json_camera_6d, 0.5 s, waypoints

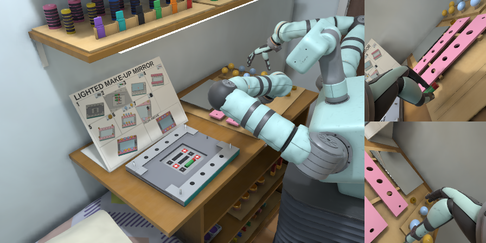R 362 -260 1462, 5 83 56, -85 -26 46, 81, tips 13 -10 103, 18 89 104, 3 90 105. L 280 -23 1246, 5 82 56, 78 32 -53, 3, tips 12 -27 104, 13 -49 105, 5 -37 55. Base. Camera 754, -5 -83 -56
{"right": {"position": [0.362, -0.260, 1.462], "rotation": [-0.527, 0.494, -0.691, -0.848, -0.261, 0.461], "gripper": 0.081, "thumb": [0.013, -0.010, 0.103], "index": [0.018, 0.089, 0.104], "middle": [0.003, 0.090, 0.105]}, "left": {"position": [0.280, -0.023, 1.246], "rotation": [0.619, -0.466, 0.632, 0.784, 0.319, -0.532], "gripper": 0.003, "thumb": [0.012, -0.027, 0.104], "index": [0.013, -0.049, 0.105], "middle": [0.005, -0.037, 0.055]}, "base": [0.000, 0.000, 0.000]}

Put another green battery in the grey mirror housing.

{"right": {"position": [0.362, -0.260, 1.462], "rotation": [-0.528, 0.494, -0.691, -0.848, -0.260, 0.462], "gripper": 0.081, "thumb": [0.013, -0.010, 0.103], "index": [0.018, 0.089, 0.104], "middle": [0.003, 0.090, 0.105]}, "left": {"position": [0.155, 0.022, 1.190], "rotation": [0.627, -0.459, 0.629, 0.777, 0.322, -0.540], "gripper": 0.000, "thumb": [0.013, -0.036, 0.102], "index": [0.015, -0.041, 0.103], "middle": [0.005, -0.037, 0.053]}, "base": [0.000, 0.000, 0.000]}
